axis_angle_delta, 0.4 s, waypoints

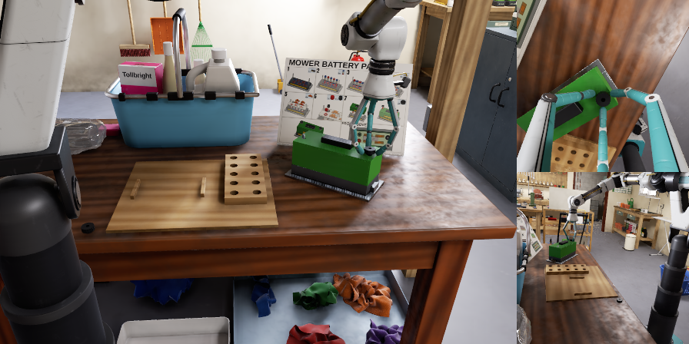R 325 -741 133, 0 1 -100, -91 42 0, 35, tips 0 -24 199, 20 12 199, -21 12 199. Base. Camera -524 -159 596, 84 -27 -47, -31 -95 0

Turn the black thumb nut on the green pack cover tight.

position: 0.0 0.0 0.0; rotation: 0.09 -0.05 0.99 0.6; gripper: 3.2; thumb: 0.0 0.2 0.0; index: -0.2 -0.1 0.0; middle: 0.2 -0.1 0.0
base: 0.0 0.0 0.0
